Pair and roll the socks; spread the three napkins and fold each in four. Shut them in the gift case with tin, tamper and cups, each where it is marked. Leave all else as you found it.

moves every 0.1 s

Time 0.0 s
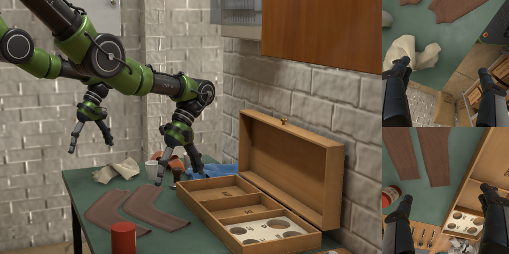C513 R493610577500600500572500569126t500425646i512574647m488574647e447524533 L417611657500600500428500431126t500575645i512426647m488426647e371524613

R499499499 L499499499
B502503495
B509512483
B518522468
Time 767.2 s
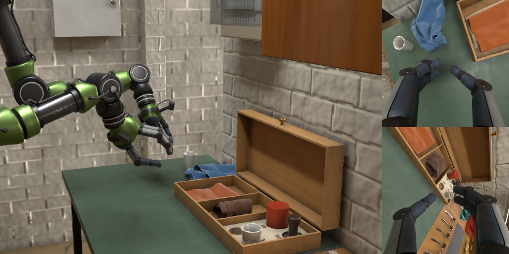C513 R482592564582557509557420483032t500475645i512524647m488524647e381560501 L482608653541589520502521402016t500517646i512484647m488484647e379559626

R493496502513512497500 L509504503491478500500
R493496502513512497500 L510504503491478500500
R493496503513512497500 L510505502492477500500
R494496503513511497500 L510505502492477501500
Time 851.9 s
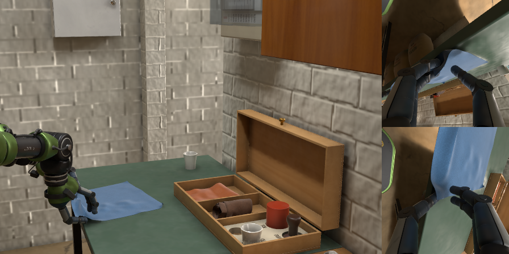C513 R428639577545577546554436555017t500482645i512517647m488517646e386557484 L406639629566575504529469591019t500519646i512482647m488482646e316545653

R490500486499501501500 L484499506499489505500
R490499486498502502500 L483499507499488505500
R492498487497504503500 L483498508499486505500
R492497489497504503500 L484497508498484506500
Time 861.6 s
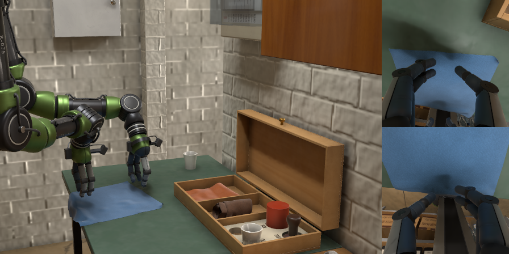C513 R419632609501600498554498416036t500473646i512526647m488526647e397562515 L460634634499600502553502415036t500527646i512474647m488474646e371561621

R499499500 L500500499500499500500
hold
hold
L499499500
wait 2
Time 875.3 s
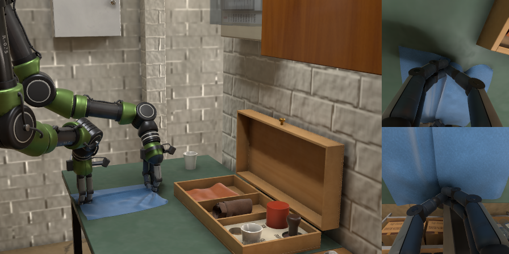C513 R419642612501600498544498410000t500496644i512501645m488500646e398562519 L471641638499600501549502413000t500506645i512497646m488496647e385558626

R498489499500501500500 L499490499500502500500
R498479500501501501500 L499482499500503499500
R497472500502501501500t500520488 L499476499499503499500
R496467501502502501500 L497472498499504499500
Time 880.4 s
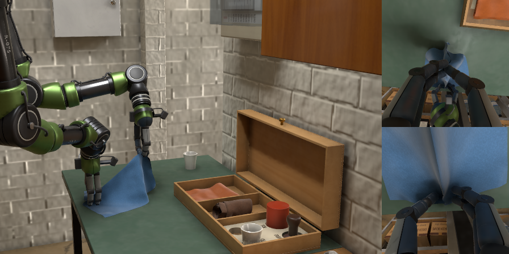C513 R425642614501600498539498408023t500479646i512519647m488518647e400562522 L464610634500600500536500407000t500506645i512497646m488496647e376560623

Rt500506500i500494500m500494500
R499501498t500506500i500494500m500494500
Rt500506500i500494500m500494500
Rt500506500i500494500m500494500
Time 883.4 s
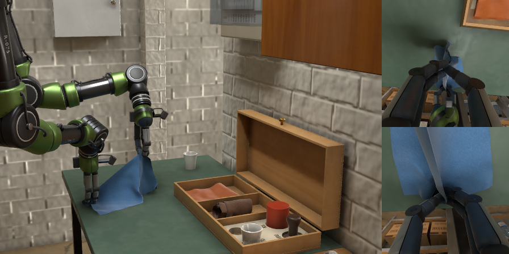C513 R423640614501600498539498408000t500493645i512503646m488503647e399562521 L464610634500600500536500407000t500506645i512497646m488496647e376560623

R484476496
R483475496501501500500
R484474498
R485474499500501500500
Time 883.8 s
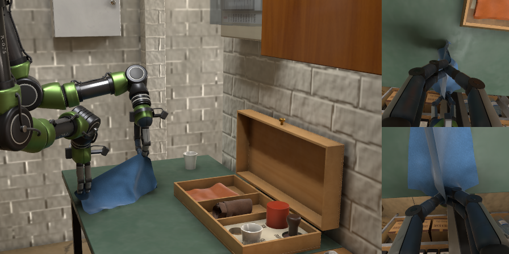C513 R418632613501600500538499407000t500493645i512503646m488503647e397562516 L464610634500600500536500407000t500506645i512497646m488496647e376560623

R486473500500501500500
R487473500500502500500
R488473500
R490473500
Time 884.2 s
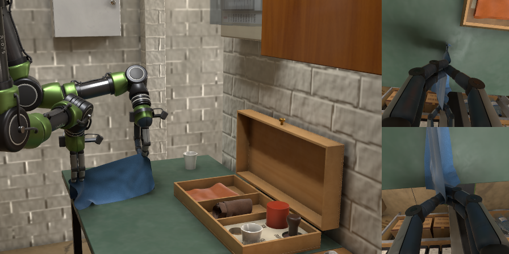C513 R414623613501600500536499407000t500493645i512503646m488503647e396562514 L464610634499600500536500407000t500506645i512497646m488496647e376560623

R491472501
R492472501
R493476501
R495481501 L501498500500500499500
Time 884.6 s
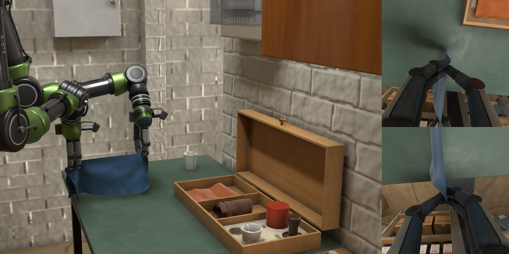C513 R412614614501600500536500407000t500493645i512503646m488503647e396562514 L463610634499600500536500407000t500506645i512497646m488496647e375560623

R496488501
hold
R497498499
hold
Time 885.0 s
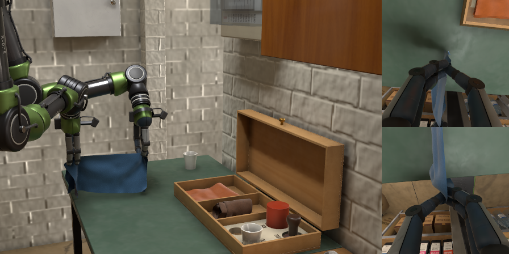C513 R411611614501600500536499407000t500493645i512503646m488503647e397562514 L463610634499600500536500407000t500506645i512497646m488496647e375560623

hold
hold
R498500499499500501500
R498500499499500503500
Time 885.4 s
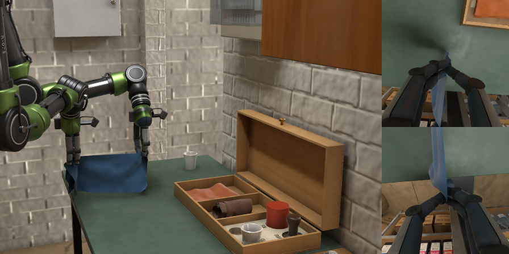C513 R411611614500600499536499407000t500493645i512503646m488503647e397562514 L463610634499600500536500407000t500506645i512497646m488496647e375560623

R499500499498500506500
R500500500496500510500
R502500500495500513500t500525486
R502500501494500516500
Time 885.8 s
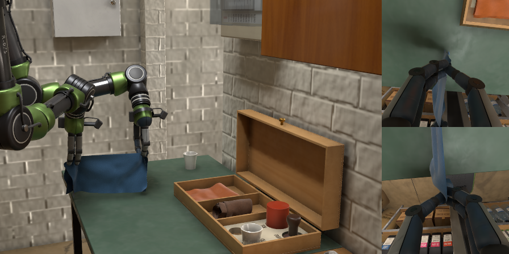C513 R412611614491599496536499407000t500493645i512503646m488503647e398562518 L463610634500600500536500407000t500506645i512497646m488496647e375560623

R503500501495500516500
R502500501495500514500
R502500500496500511500
R500500499498500507500
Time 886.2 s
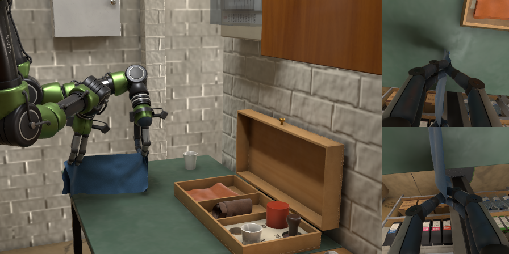C513 R412611615474596490536500407000t500493645i512503646m488503647e400562524 L464610634500600500536500407000t500506645i512497646m488496647e375560623

hold
R499500499
hold
hold
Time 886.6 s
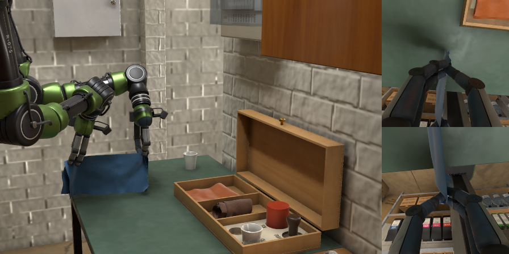C513 R412611614471595489536500407000t500493645i512503646m488503647e401562524 L464610634500600500536500407000t500506645i512497646m488496647e375560623

hold
hold
hold
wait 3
R501500494 L503499494
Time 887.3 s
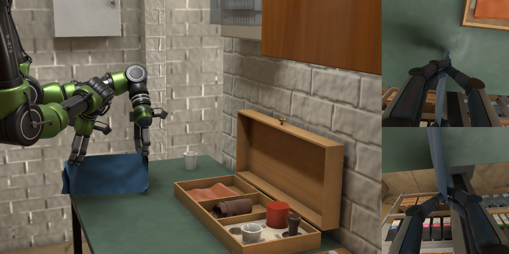C513 R412611614471595489536500407000t500493645i512503646m488503647e401562524 L464610634500600500536500407000t500506645i512497646m488496647e375560623

R504500488 L505498488
R508500479 L509498479
R510500472 L511497472
R512500467 L513497468
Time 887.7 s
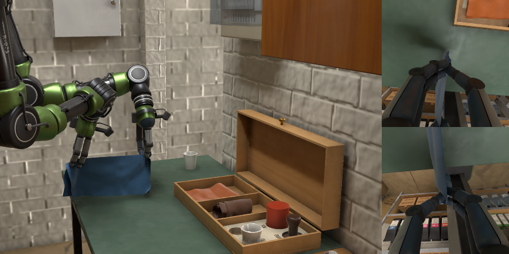C513 R415611608471595489536500407000t500493645i512503646m488503647e400562520 L467609627500600500536500407000t500506645i512497646m488496647e377560622

R513501466 L514496466
R513501466 L514497466
R513501466 L514497466
R513501466 L514498466
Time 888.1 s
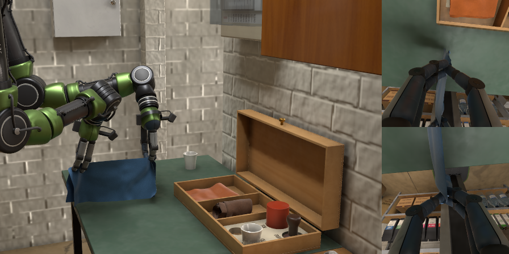C513 R420611596471595490535501407000t500493645i512503646m488503647e396562514 L471609616500600500536500407000t500506645i512497646m488496647e379560620

R513501466 L514499466
R513501466 L514499466
R513501466 L513499466
R513501466 L513500466
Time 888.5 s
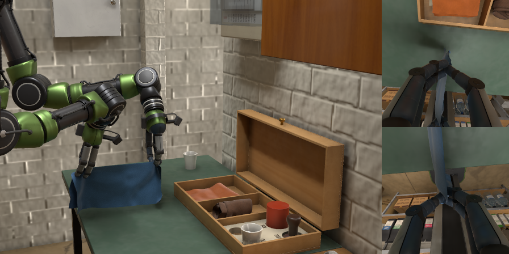C513 R425611585471595490535501407000t500493645i512503646m488503647e392562509 L476609604500600500536500407000t500506645i512497646m488496647e383559618

R513502466 L514500466
R513502466499500500500 L514500467
R513502467 L513500468
R511501472 L511500473
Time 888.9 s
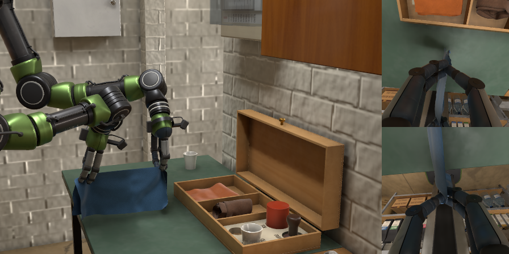C513 R430612574471595490535501406000t500493645i512503646m488503647e388562506 L481609593500600500536500407000t500506645i512497646m488496647e388557615

R508501478 L508500478
R504501486 L505499487
L502499494
hold
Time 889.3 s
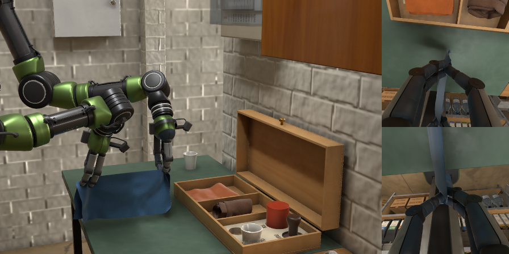C513 R431612570471595489535500406000t500493645i512503646m488503647e386561505 L483609589500600500536500407000t500506645i512497646m488496647e390556614

hold
R499500500
hold
hold
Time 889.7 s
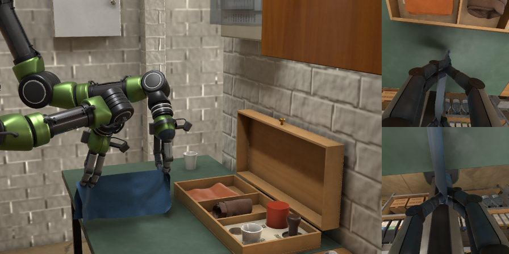C513 R431612569471595489535500407000t500493645i512503646m488503647e386561505 L483609589500600500536500407000t500506645i512497646m488496647e390556614

hold
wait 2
R498502503499499499500 L497501505499500499500
R496503507498499499500 L496503509497500499500
R494506513497499498500 L494506515495500498500
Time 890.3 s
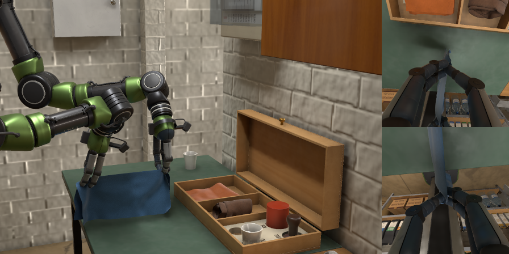C513 R431613571472595487536498407000t500493645i512503646m488503647e387561506 L482610590501600498536498407000t500506645i512497646m488496647e389557614

R493508517496498497500 L492508519494500498500
R492510518494498496500 L491510521493500497500
R491511519494498496500 L491512522492500497500
R491512518493498495500 L491513521492500496500
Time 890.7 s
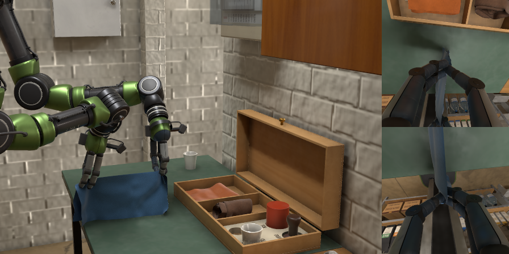C513 R429616576476595480538490408000t500493645i512503646m488503647e390562507 L480613597504599490536489407000t500506645i512497646m488496647e385558617

R492514518494497495500 L492514520492500496500
R492515517493497495500 L491515520491500496500
R492515517493498495500 L492516519491500497500
R492515517493498496500 L492516519491500497500
